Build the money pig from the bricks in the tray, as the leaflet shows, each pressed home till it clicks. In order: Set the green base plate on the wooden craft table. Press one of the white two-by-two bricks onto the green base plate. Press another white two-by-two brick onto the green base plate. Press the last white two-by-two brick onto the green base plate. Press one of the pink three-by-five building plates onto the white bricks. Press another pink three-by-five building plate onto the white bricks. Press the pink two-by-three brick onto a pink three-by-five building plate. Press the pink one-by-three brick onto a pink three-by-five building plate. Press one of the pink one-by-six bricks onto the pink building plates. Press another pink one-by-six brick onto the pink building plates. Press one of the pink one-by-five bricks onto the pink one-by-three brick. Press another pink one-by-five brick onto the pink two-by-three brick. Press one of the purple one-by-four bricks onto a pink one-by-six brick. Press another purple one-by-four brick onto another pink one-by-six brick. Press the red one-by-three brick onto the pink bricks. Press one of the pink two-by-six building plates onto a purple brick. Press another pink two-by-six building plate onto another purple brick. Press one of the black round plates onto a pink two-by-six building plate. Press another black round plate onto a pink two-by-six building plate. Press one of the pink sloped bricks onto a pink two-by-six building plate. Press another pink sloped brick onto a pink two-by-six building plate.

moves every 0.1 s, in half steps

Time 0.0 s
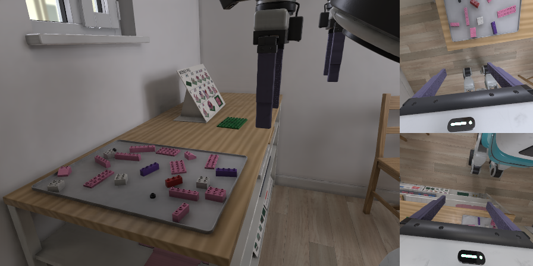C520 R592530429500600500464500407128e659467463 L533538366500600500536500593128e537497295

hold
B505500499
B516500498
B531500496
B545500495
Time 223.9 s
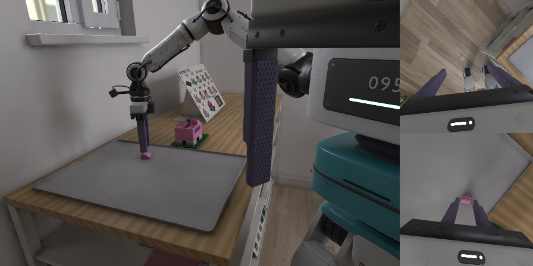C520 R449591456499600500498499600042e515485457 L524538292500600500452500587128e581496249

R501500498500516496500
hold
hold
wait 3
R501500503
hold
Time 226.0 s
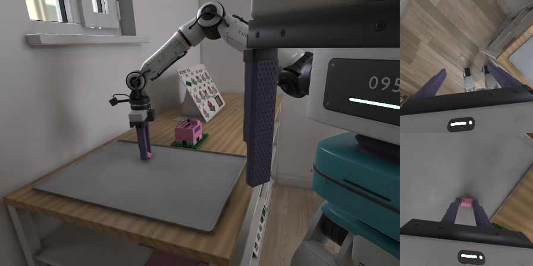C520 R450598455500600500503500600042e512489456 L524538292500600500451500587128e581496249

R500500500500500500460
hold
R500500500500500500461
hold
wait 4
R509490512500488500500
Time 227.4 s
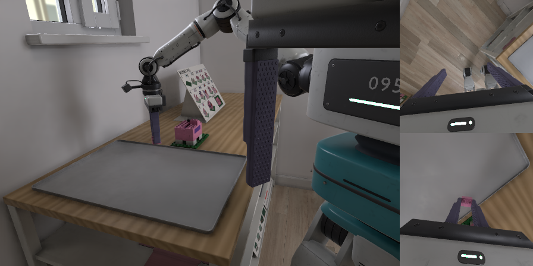C520 R459587468499600500464499593031e524484464 L524538292500600500452500587128e581496249

R548448565501452498500
R548448565501452498500
R550458569501454498500
R552470570501454498500
R550480566501452498500
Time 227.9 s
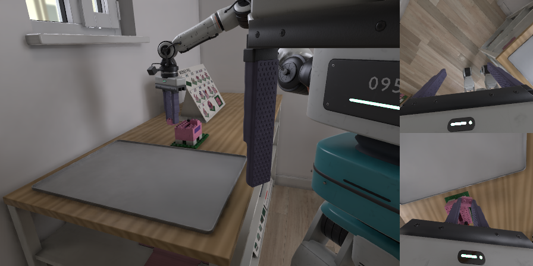C520 R472576484499600500430499571031e541481472 L524538292500600500451500587128e581496249

R546484561502452497500
R537488552501456498500
R529494542501462498500
R522498529501470498500
R515500518500480500500
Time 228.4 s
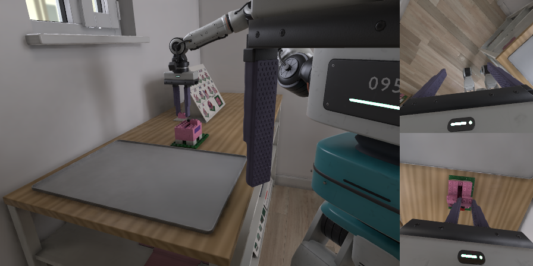C520 R481574497500600500408500539031e550483476 L524538292500600500451500587128e581496249

R507500511502490501500
hold
hold
hold
hold
R499510497
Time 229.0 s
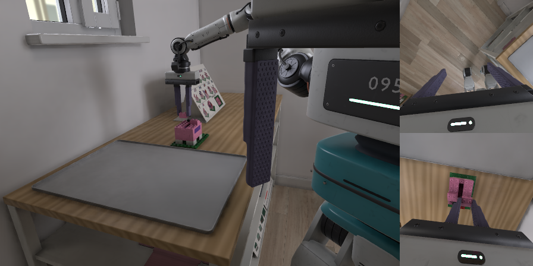C520 R482574499499600501406499535031e551483477 L524538292500600500451500587128e581496249

R499518497
R498522499
R500518500
R500512500
R500508500
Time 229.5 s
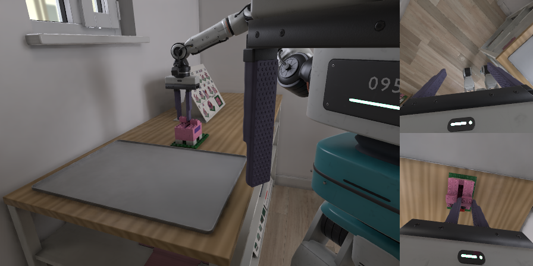C520 R482578498499600501406499535031e550485477 L524538292500600500452500587128e581496249

hold
R501504503
R501516503
R500526500
R500524500
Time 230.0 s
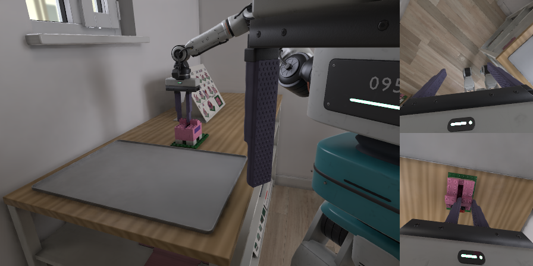C520 R482580499499600501406498535031e550486478 L524538291500600500451500587128e581496249

hold
R500512500
R500506500
R500504500
hold
hold
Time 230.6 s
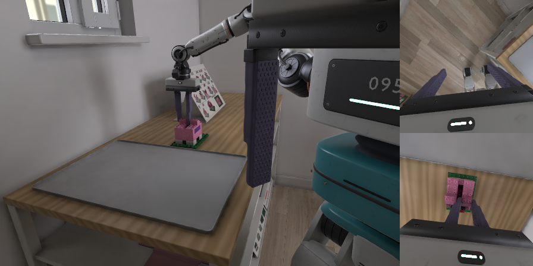C520 R482580499499600501406498535031e550486478 L524538292500600500451500587128e581496249

R500504500499500497515
R500504500498500499504
R500494500500500500500
R500478500
R500456500
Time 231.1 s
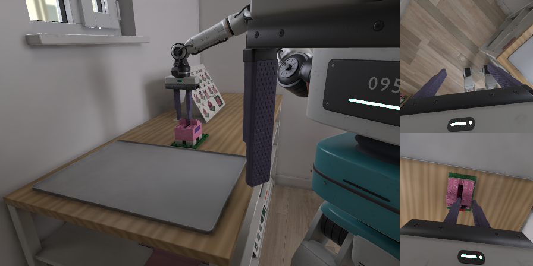C520 R482577499499600501406499535035e550485477 L524538292500600500452500587128e581496249

R501444498
R501454498
R500480500
hold
hold
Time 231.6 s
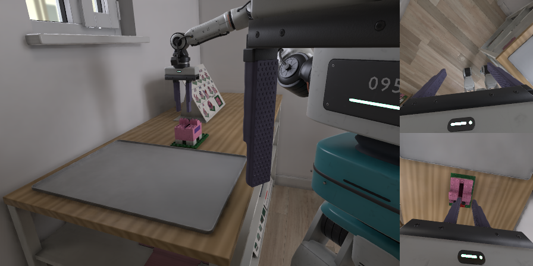C520 R482569499499600501406499535035e552482476 L524538292500600500451500587128e581496249

R500500500
R506494494500500500540
R515482481500500500540
R527468469500500500540
R537456459500500500540
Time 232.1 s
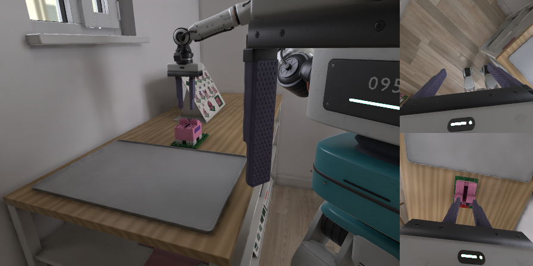C520 R487564494499600501406499535049e556479474 L524538292500600500451500587128e581496249

R545448450498500499540e557478489
R551442444498500499540e571502504
R554442446498500499540e572518512
R551446451498500499529e562524513
R545454459e546524513
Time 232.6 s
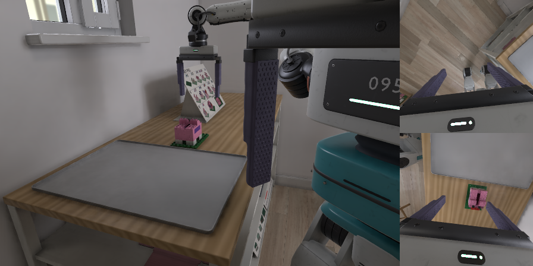C520 R500549479499600501406499535128e575479474 L524538292500600500451500587128e581496249

R536464465e532522512
R528472475e520520509
R519480483499500497500e511516509
R510488490e503512506
R505496496
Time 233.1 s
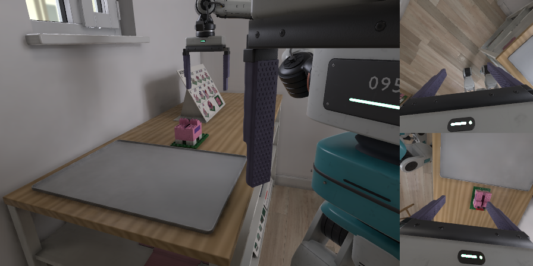C520 R506543474500600501406500535128e581483476 L524538292500600500451500587128e581496249

hold
hold
hold
hold
hold
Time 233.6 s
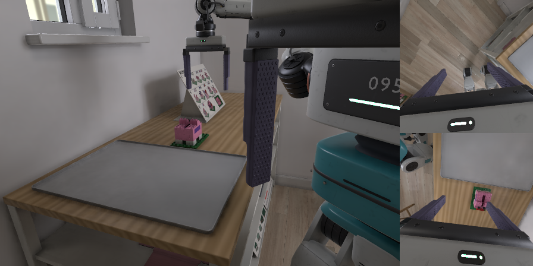C520 R506543474500600500406500535128e581484476 L524538292500600500451500587128e581496249

hold
hold
hold
hold
hold
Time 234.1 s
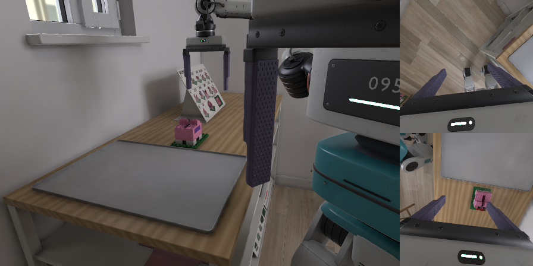C520 R506543474500600500406500535128e581484476 L524538292500600500451500587128e581496249

done
